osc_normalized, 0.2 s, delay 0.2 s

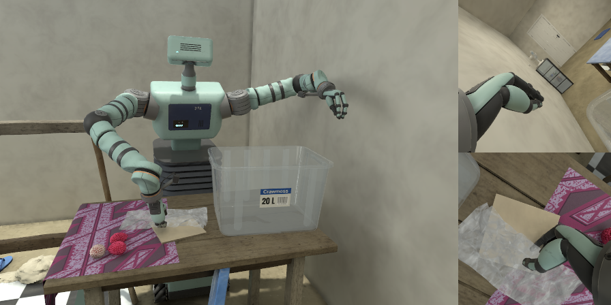R 563 -143 640, -76 27 -59, 59 -8 -80, 10, tips 13 23 104, 13 55 106, 5 37 62. L 642 427 986, 50 0 -86, -86 -3 -50, 0, tips 11 -37 103, 19 -42 105, 3 -42 105. Camera 1529 -192 1109, -93 26 -24, 26 97 2

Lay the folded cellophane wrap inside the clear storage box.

[0.000, 0.000, 0.000, 0.000, 0.000, 0.000, 0.95, -0.001, 0.012, 0.000, 0.003, -0.022, -0.003, 0.000, 0.000, 0.000, 0.000, 0.000, 0.000, 0.000, 0.000, 0.000, 1.00, 0.000, 0.000, 0.000, 0.000, 0.000, 0.000, 0.000, 0.000, 0.000]
